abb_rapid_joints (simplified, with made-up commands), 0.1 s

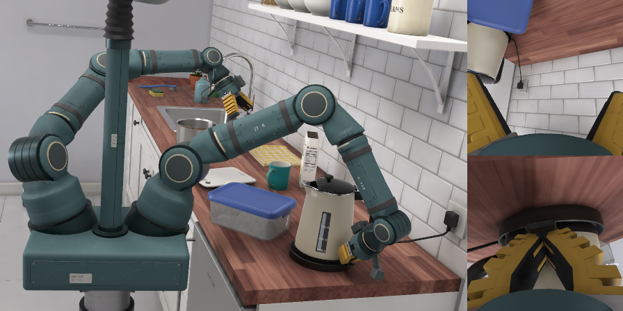R joints 112 33 -8 94 43 78 -163, -57 -611 967, 66 19 -73, -28 96 0, 0. L joints -29 68 53 58 -25 65 -53, 407 -389 1229, -32 -57 -76, 86 -51 3, 87. Torso joints 165. Camera -1371 -18 1624, 94 -19 -28, -17 -98 10
T_ROB_R: MoveAbsJ [112.1,33.2,-8.4,94.1,43.1,77.9,-162.7], v10, fine, tool0;
T_ROB_R: g_MoveTo 0.0;
T_ROB_L: MoveAbsJ [-29.2,68.0,52.7,57.6,-25.1,65.2,-53.4], v10, fine, tool0;
T_ROB_L: g_MoveTo 87.2;
Set_torso [164.5];

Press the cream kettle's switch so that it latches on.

T_ROB_R: MoveAbsJ [112.0,33.8,-8.3,94.1,43.2,76.9,-163.1], v50, fine, tool0;
